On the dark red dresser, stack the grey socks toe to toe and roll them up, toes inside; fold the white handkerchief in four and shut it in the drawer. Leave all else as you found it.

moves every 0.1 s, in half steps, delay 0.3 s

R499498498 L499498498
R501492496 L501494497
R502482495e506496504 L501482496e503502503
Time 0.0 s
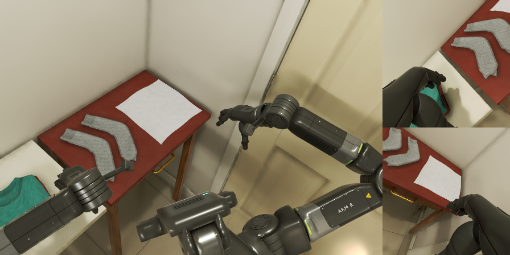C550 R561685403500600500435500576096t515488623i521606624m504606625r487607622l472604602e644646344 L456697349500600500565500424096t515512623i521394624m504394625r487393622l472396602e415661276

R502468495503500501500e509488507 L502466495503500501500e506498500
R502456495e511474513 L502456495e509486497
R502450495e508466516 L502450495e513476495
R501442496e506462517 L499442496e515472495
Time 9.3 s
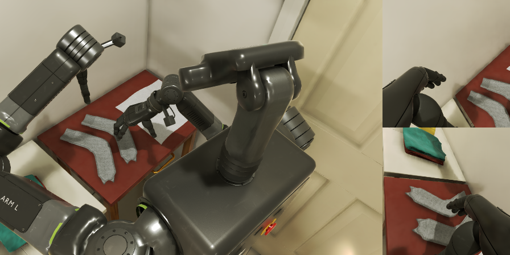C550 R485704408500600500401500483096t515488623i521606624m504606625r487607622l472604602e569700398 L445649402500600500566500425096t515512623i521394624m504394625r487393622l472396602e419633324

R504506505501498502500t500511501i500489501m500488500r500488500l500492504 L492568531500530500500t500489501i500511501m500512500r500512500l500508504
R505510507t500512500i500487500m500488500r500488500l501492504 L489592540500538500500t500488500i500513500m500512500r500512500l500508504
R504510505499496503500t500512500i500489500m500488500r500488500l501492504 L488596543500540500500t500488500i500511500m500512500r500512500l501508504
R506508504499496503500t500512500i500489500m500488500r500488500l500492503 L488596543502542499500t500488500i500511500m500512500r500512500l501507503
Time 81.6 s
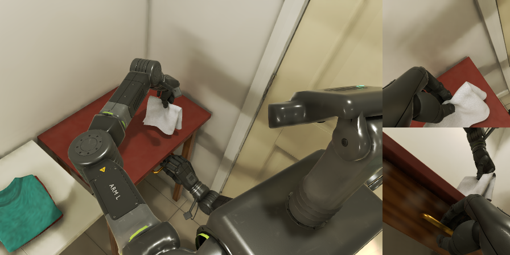C550 R512751410426534558473406521012t515533624i521559625m504561625r487562622l472563609e602709344 L508691436500600500441500419000t515462625i521448626m504449626r487453622l472451610e471644343

Rt500505500i500501500l500495500
Rt500505500m500501499l500495500
Rt500503499i500497499m500497499l500498500
Rt502516493i499490496m500493497r501498500
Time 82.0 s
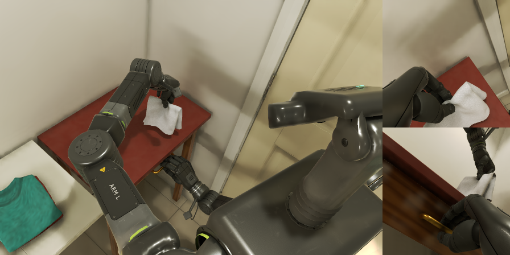C550 R511751410426534558473406521006t515538625i521559626m504558626r487560622l473557609e602709344 L508691436500600500441500419000t515462625i521448626m504449626r487453622l472451610e471644343

Rt504529485i499483494m501489496r501496499l500498499
Rt505535480i499481492m501488495r501495498l500497499
R505496496r500495498l501496499
R521496482
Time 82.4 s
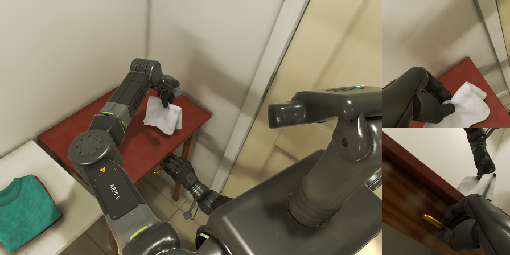C550 R512751410426535558473406521000t516542624i521557625m504556625r488560621l472556610e602709344 L508691436500600500441500419000t515462625i521448626m504449626r487453622l472451610e471644343

R543496465l501495498
R564496447
R577496438m500492496
R584496433
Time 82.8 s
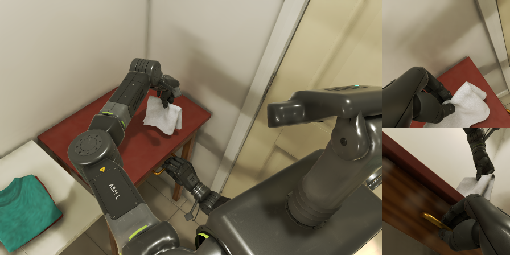C550 R515751407427535558472406521000t516543623i522555624m505554625r487559621l472556610e606709341 L508691436500600500441500419000t515462625i521448626m504449626r487453622l472451610e471644343

R587496430
R591496429
R591496429
R588496432
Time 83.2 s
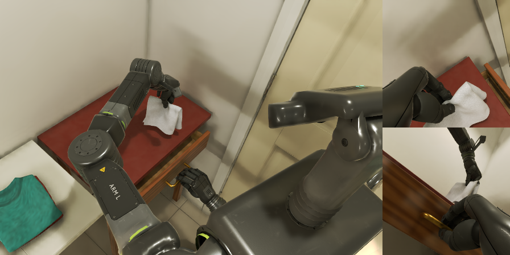C550 R532751394427535558472406521000t516543623i522555624m504554625r487558621l472556609e622708329 L508691436500600500441500419000t515462625i521448626m504449626r487453622l472451610e471644343

R581496436
R568496448
R555496457
R532496476499500503500
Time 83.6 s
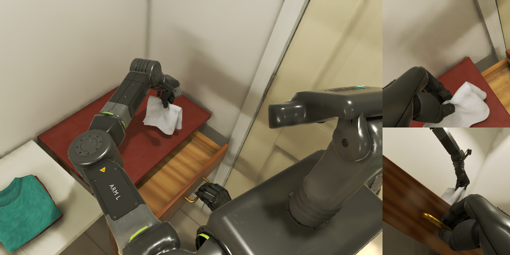C550 R547751382427535558472406521000t516543623i522555624m504553625r487558621l473556609e633704321 L508691436500600500441500419000t515462625i521448626m504449626r487453622l472451610e471644343

hold
hold
hold
L537504478505502496500
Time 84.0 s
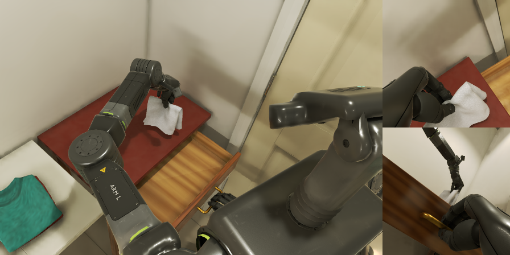C550 R557751374427534559472406520000t516543623i522554624m504553625r487558621l473555609e640700315 L508691436500600500441500419000t515462625i521448626m504449626r487453622l472451610e471644343

L577512455510502492500
Rt503533482i498486494m500495497l502496499 L602516440513504489500
L598514443513502489500
L597516446513502489500e491528482
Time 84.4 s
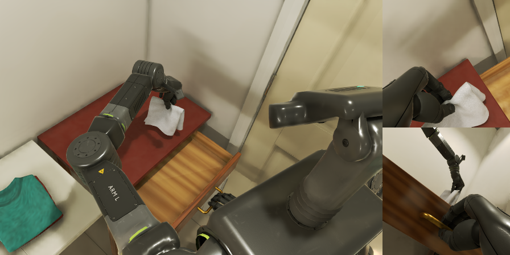C550 R557751374427534559472406520000t516543623i522554624m504553624r487558621l473555609e640700315 L513692433501600502441502419000t515462625i521448626m504449626r487453622l472451610e470645343

L594520449515504488500
L581532458517504488500
L566544470520502484500
L545562488523500481500t502478492
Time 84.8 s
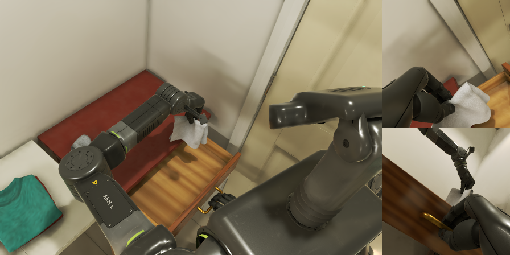C550 R557751374427534559472406520000t516543623i520554624m504553624r487558621l473555609e640699315 L536696421510599513440516422000t515462625i521448626m504449626r487453622l472451610e466653337

L527576503528500477500
L513586512528500477500
Rr501496499l501497499 L508588510528500477500
L501588504524500483500
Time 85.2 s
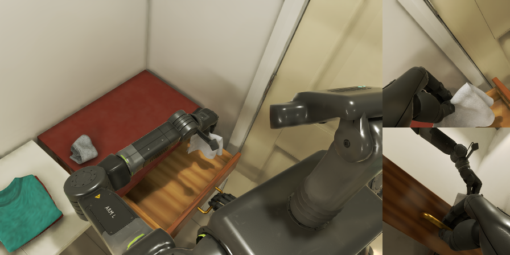C550 R557751374427534559472406521000t516543623i520554624m504553624r487558621l473555609e640700315 L546705418520594526442533426000t515462625i521448626m504449626r487453622l472451610e468664333

L494586494517500488500
L482574481510500492500
L474566469503500497500
L463556456499500503500
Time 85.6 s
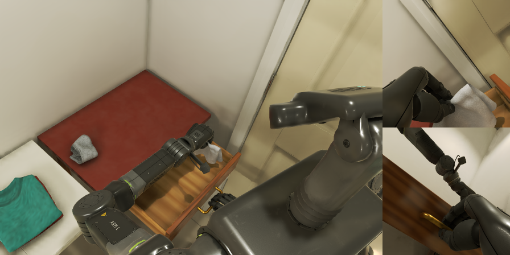C550 R557751374427534559472406521000t516543623i520554624m504553624r488558621l473555609e640700315 L548723420532585542447553433000t515462625i521448626m504449626r487453622l472451610e472677325

L458548449493500505500
L454544444489500506500
L457542445490500508500
Rt503532482r500496498l500497499 L457542447490500508500
